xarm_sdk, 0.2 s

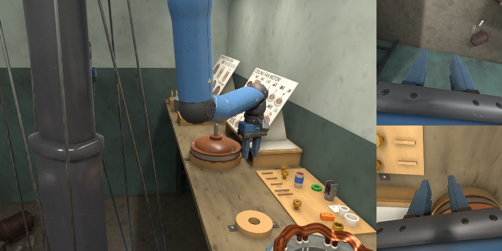R 448 -275 79, 0 1 -100, -81 59 1, 31. L 347 458 217, 19 18 -97, -67 74 0, 40. Base. Camera -520 -591 515, 81 49 -32, 52 -85 2
right.set_servo_cartesian([448.0, -275.3, 78.9, 179.6, 0.2, -125.9])
right.set_gripper_position(281)
left.set_servo_cartesian([347.4, 458.2, 216.6, 179.7, 14.9, -137.7])
left.set_gripper_position(360)
base.move(0.0, 0.0, 0.0)

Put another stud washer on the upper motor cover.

right.set_servo_cartesian([429.8, -332.2, 66.3, 179.5, 0.2, -131.9])
left.set_servo_cartesian([347.4, 457.8, 216.7, 179.6, 14.8, -137.7])
base.move(0.0, -0.2, 0.0)
